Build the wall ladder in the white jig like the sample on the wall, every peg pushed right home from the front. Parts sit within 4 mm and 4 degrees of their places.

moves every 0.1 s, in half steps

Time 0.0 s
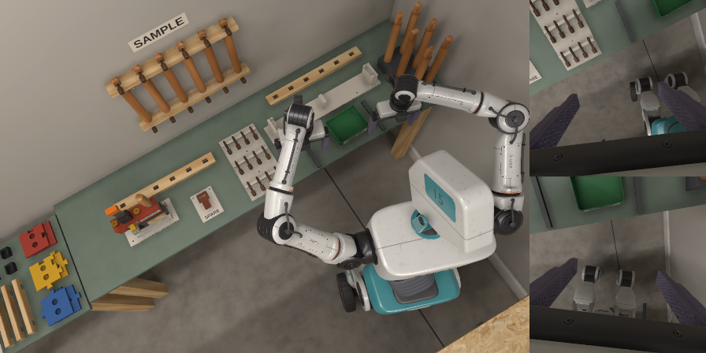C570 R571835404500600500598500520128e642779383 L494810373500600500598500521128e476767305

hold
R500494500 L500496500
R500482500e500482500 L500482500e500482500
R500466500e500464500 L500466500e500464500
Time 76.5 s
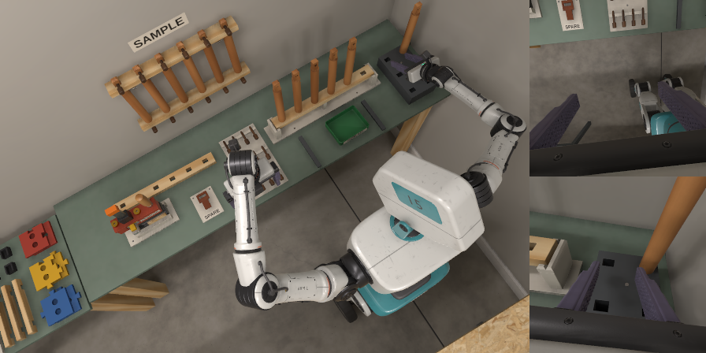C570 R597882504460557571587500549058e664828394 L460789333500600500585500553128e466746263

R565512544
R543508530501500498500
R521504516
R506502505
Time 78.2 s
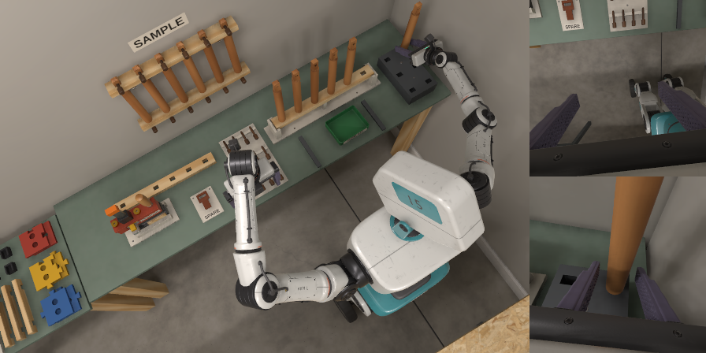C570 R604884524460557571587500549058e644833403 L460789333500600500585500553128e466746263

R500500500500500500460
R500500500500500500460
R500500500500500500460
R500500500500500500490
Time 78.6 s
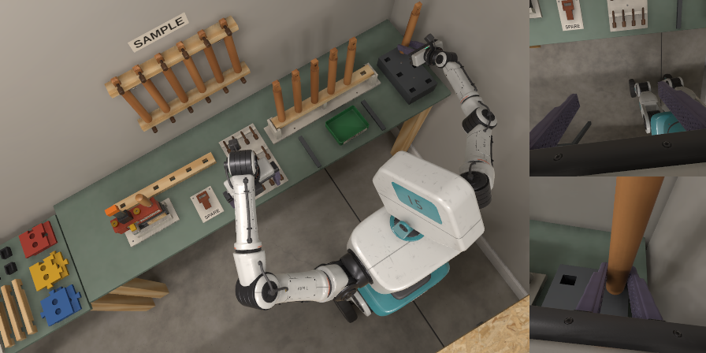C570 R604884524460557571587500549031e644833403 L460789333500600500585500553128e466746263

R500500500500500500490
R500498500500500500490
R500486500
R500468500
R500440500e526468501
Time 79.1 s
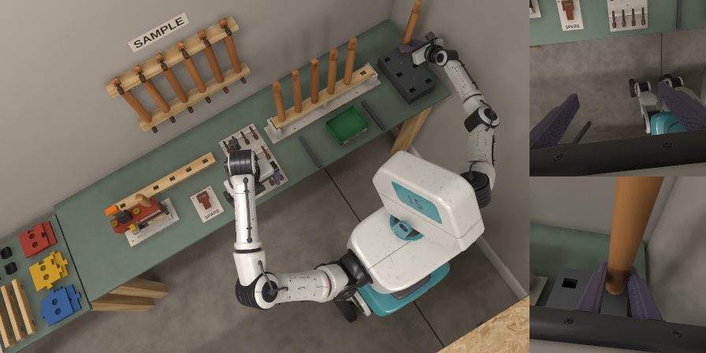C570 R604880524460558571587500549031e646831403 L460789333500600500585500553128e466746263

R497420497
R482414487
R463420476
R441436461
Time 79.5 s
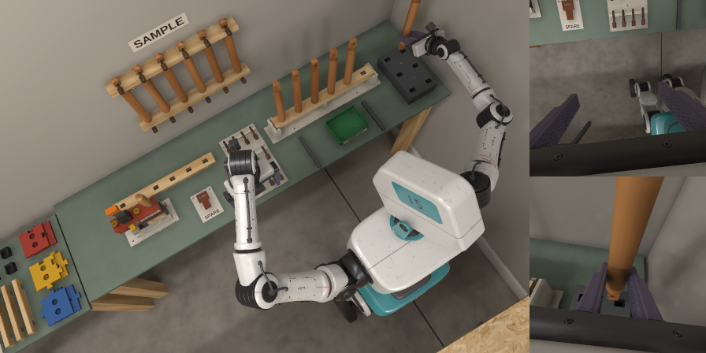C570 R598862521460557571587500549031e653823403 L460789333500600500585500553128e466746263

R424452450
R413476442
R408494441
R407504440
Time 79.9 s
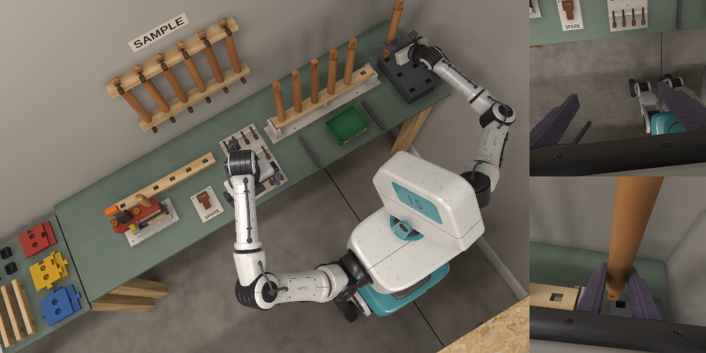C570 R579858508460557571587500549031e655823402 L460789333500600500585500553128e466746263

R408502441
R413500442e475510510
R419502447
R441500461
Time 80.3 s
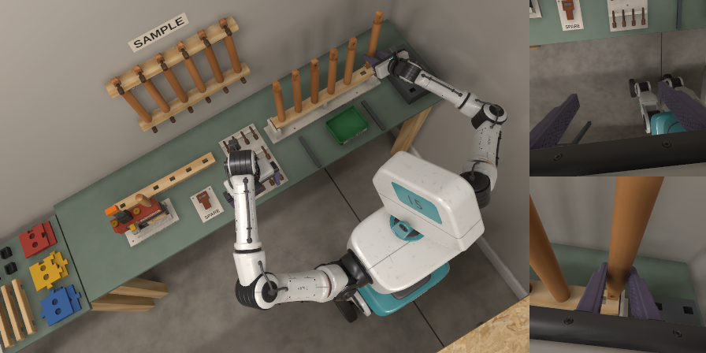C570 R561859496460557571587500549031e650826404 L460789333500600500585500553128e466746263

R463500476
R484498488
hold
R500500500
